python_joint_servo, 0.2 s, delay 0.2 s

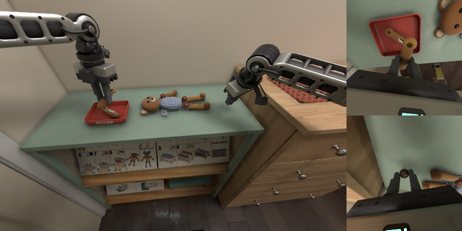R joints 81 55 -78 99 -113 80 -159, 541 -282 54, 40 -5 -92, -35 92 -20, 25. L joints 112 30 -115 74 -67 89 18, 516 204 103, -10 5 -99, -34 -94 -1, 24. Torso joints 342. Base. Camera 123 -7 371, 73 -6 -68, -8 -100 0
right.servo_j([1.417, 0.957, -1.367, 1.727, -1.967, 1.400, -2.771])
right.gripper.move(0.025)
left.servo_j([1.958, 0.531, -2.005, 1.296, -1.164, 1.557, 0.320])
left.gripper.move(0.024)
torso.move(0.342)
base.move(0.000, 0.000, 0.000)

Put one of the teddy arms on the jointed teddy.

right.servo_j([1.415, 0.958, -1.368, 1.727, -1.968, 1.398, -2.771])
right.gripper.move(0.019)
left.servo_j([1.929, 0.366, -2.009, 1.236, -1.011, 1.459, 0.867])
left.gripper.move(0.014)
torso.move(0.343)
